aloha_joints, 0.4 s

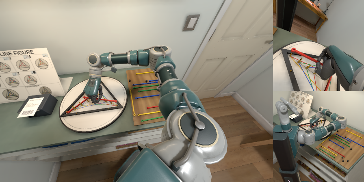R joints 85 48 -92 91 130 -79 -85, 471 -109 63, -7 8 -99, -51 85 11, 0, tips 18 37 106, 19 54 108, 7 43 66, -10 40 59, -20 38 54. Torso joints 622. Base. Head -45 51. Camera 108 -57 517, 44 -44 -78, -71 -71 0
[1.482, 0.840, -1.602, 1.582, 2.261, -1.377, -1.475, 0.00, 0.018, 0.037, 0.106, 0.019, 0.054, 0.108, 0.007, 0.043, 0.066, -0.010, 0.040, 0.059, -0.020, 0.038, 0.054, 0.622, 0.000, 0.000, 0.000, -0.784, 0.892]

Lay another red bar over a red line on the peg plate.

[1.476, 0.849, -1.602, 1.591, 2.258, -1.366, -1.472, 0.00, 0.020, 0.054, 0.095, 0.022, 0.038, 0.096, 0.007, 0.043, 0.066, -0.010, 0.040, 0.059, -0.020, 0.038, 0.054, 0.622, 0.000, 0.000, 0.000, -0.782, 0.891]
